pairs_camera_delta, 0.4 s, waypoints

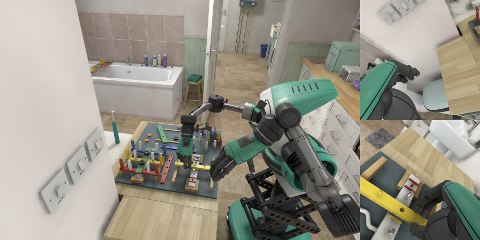R 43 220 1092, 2 85 52, -18 52 -84, 14, tips 15 32 124, 23 61 125, 5 61 125, -10 43 56, -22 42 51. L 155 148 642, -1 85 53, 100 -4 8, 96, tips 15 12 123, 21 -106 124, 4 -106 125, -13 -107 122, -28 -104 102. Base. Camera 831, 1 -85 -53

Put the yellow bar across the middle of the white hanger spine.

R: position x=-1 y=+8 z=+5 rotation rx=+0.1 ry=+0.0 rz=+0.0 grip=-14 thumb thumb_x=+2 thumb_y=+26 thumb_z=-10 index index_x=-2 index_y=-13 index_z=-5 middle middle_x=+0 middle_y=-13 middle_z=-6 ring ring_x=+0 ring_y=-1 ring_z=+0 little little_x=+1 little_y=-1 little_z=+0 | L: position x=+0 y=+0 z=+0 | base forward=+0 left=+0 turn_left=+0.0
